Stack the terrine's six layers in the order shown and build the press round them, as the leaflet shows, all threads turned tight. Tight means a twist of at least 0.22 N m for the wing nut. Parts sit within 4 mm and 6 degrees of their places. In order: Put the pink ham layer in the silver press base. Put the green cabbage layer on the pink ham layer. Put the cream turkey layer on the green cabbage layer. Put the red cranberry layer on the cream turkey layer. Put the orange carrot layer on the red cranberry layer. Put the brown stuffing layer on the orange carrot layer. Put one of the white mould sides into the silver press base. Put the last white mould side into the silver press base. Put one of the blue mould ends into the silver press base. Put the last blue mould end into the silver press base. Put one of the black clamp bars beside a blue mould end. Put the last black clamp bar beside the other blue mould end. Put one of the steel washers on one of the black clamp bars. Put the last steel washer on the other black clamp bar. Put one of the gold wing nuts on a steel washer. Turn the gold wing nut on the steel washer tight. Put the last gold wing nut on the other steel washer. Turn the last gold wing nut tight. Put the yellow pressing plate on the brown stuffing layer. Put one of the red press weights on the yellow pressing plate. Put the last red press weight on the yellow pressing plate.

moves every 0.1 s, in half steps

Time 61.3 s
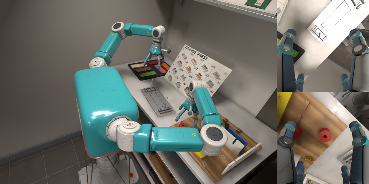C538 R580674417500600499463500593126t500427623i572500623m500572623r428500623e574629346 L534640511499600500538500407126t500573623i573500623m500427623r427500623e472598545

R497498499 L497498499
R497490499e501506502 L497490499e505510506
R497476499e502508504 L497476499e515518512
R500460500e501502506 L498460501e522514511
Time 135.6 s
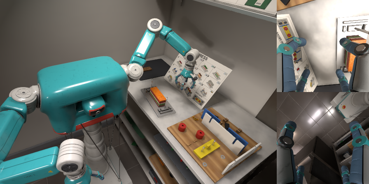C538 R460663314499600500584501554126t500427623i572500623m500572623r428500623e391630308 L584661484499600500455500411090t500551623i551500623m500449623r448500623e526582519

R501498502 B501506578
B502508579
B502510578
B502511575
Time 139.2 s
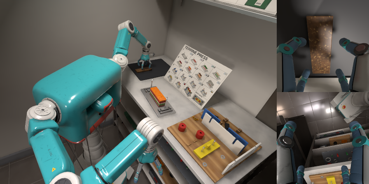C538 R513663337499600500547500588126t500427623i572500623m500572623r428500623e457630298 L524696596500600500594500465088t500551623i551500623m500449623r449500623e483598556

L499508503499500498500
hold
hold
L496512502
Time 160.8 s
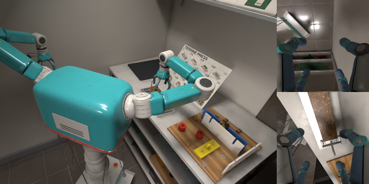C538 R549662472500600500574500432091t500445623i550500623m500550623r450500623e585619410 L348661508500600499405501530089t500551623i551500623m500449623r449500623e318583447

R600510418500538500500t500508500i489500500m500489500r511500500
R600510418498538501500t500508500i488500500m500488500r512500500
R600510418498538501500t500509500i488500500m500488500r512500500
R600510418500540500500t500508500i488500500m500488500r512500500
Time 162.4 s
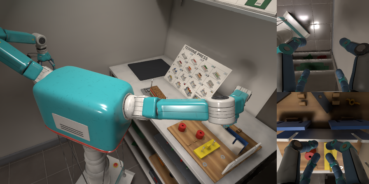C538 R631674405500600500471500404026t500478623i518500622m500518622r482500622e579602360 L348661508500600499405501530089t500551623i551500623m500449623r449500623e318583447

R510516493i504500501m500504501r496500501
hold
hold
hold
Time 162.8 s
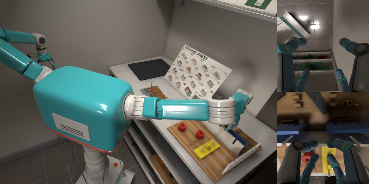C538 R632676405500600500471500404030t500478623i521500623m500521623r479500623e579603361 L348661508500600499405501530089t500551623i551500623m500449623r449500623e318583446

hold
hold
hold
hold
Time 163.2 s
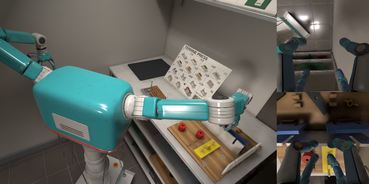C538 R632676405500600500471500404030t500478623i522500623m500522623r478500623e579603360 L348661508500600499405501530089t500551623i551500623m500449623r449500623e318583447

hold
hold
hold
hold
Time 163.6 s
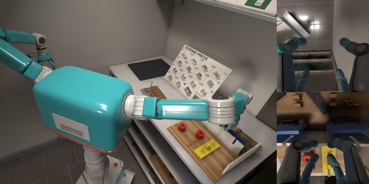C538 R632676405500600500471500404030t500478623i522500623m500522623r478500623e579603360 L348661508500600499405501530089t500551623i551500623m500449623r449500623e318583447

hold
R499512498502502499500t500498500i502500500m500502500r498500500
R499524498501502497500
R499528498 L500498500
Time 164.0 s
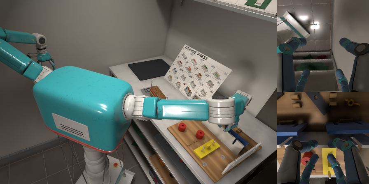C538 R632679404501600500470500405032t500477623i523500623m500523623r477500623e579603360 L348661508500600499405501530089t500551623i551500623m500449623r449500623e318583447

R499524498
R499514498
Rt500504500i496500500m500496500r504500500
R503498501t500504499i495500499m500495499r505500499
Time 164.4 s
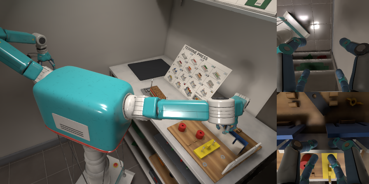C538 R632682404501600500470500405032t500477623i523500623m500523623r477500623e580604361 L348661508500600499405501530089t500551623i551500623m500449623r449500623e318583447

R505498502t500503500i497500500m500497500r503500500
R504498503t500503499i496500499m500496499r504500499
Rt500506498i492500497m500492497r508500497
Rt500504500i496500500m500496500r504500500
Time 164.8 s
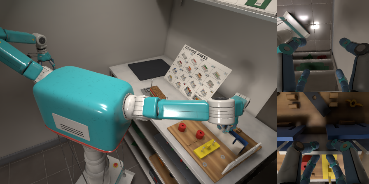C538 R633682405501600500470500405022t500482622i517500622m500517622r483500622e580604361 L348661508500600499405501530089t500551623i551500623m500449623r449500623e318583447

Rt500503501
Rt500502501i499500502m500499502r501500502
Rt500504501i497500501m500497501r503500501
Rt500505500i496500500m500496500r504500500
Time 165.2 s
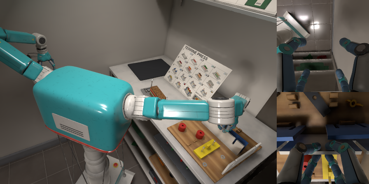C538 R633682405501600500470500405015t500486623i515500623m500515623r485500623e580604361 L348661508500600499405501530089t500551623i551500623m500449623r449500623e318583447

Rt500505500i495500500m500495500r505500500
Rt500502499i498500499m500498499r502500499
Rt500505497i493500496m500492496r508500496
Rt500509495i488500493m500487493r513500493
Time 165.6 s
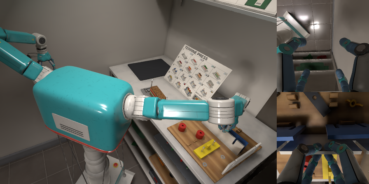C538 R633682405501600500470500405012t500487624i513500623m500513624r487500623e580604361 L348661508500600499405501530089t500551623i551500623m500449623r449500623e318583447

R500494500t500510494i486500492m500485492r514500492
R499478498i487500493m500487493
R498460501
R484448513m500487493
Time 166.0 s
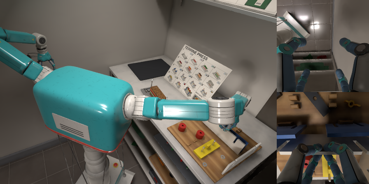C538 R633679405501600500470500405010t500489623i512500622m500512623r488500623e579603361 L348661508500600499405501530089t500551623i551500623m500449623r449500623e318583447

R465442529
R437448552500502500500
R415458570497504499500
R401464579497504499500
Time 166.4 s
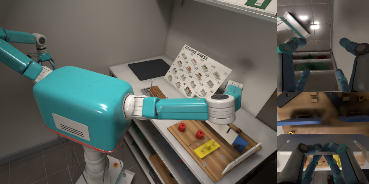C538 R623669413501600500469500405010t500489623i512500622m500512623r488500623e577600359 L348661508500600499405501530089t500551623i551500623m500449623r449500623e318583447

R400466582498504501500
R400466582498504501500
R400466582498504501500
R399468583498504501500
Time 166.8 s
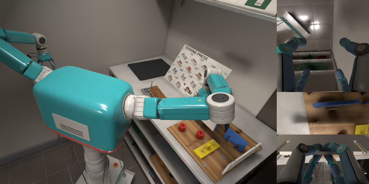C538 R602663431502600498467498406010t500489623i512500622m500512623r488500623e581604365 L348661508500600499405501530089t500551623i551500623m500449623r449500623e318583447

R399468585498504501500e532536571
R401468584499504498500
R399466583499504498500
R398468581498504501500
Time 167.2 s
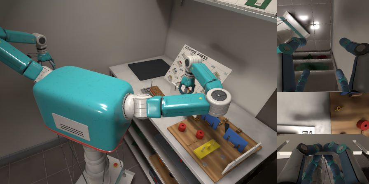C538 R577656451503600496464497407010t500489623i512500622m500512623r488500623e587612383 L348661508500600499405501530089t500551623i551500623m500449623r449500623e318583447

R400466582498504501500
R401468584498504501500e487498624
R399470583497504499500e472472617
R398474581497504499500e460462615
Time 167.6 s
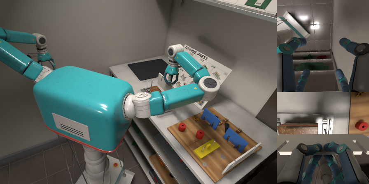C538 R555650470502600494461496408010t500489623i512500622m500512623r488500623e584612410 L348661508500600499405501530089t500551623i551500623m500449623r449500623e318583447

R401490579500504500500e453472607
R423534564500504500500e462502584
R446578543e479534556
R474598520e494546528
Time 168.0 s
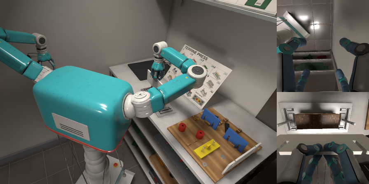C538 R539654483503600493459495409010t500489623i512500622m500512623r488500623e577612428 L347661508500600499405501530089t500551623i551500623m500449623r449500623e318583447

R491594505
R499570498
R499544498
R500520500
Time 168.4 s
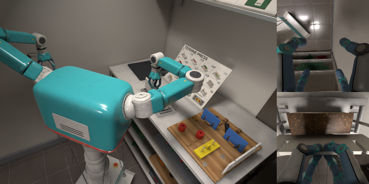C538 R537673485503600493459495409010t500489623i512500622m500512623r488500623e577619430 L348661508500600499405501530089t500551623i551500623m500449623r449500623e318583447

hold
R501496497
hold
R502496499
